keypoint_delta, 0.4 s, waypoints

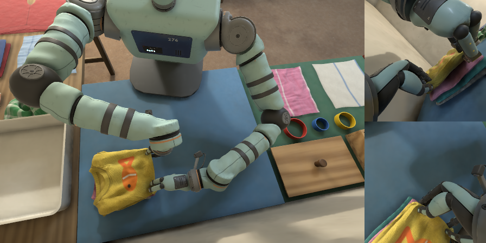R -72 609 138, -68 72 -12, 72 69 8, 4, tips 11 29 104, 17 45 106, 4 48 106. L -52 609 34, -68 72 -12, 70 69 18, 3, tips 13 -31 104, 18 -47 105, 3 -47 105. Base. Camera 681, 5 92 38, 100 -6 0

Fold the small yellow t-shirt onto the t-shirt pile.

R500500500478478498523522503t502485500i500519498m499515499 L500500500523522506477478494t500517500i500483500m500484500 B500500500
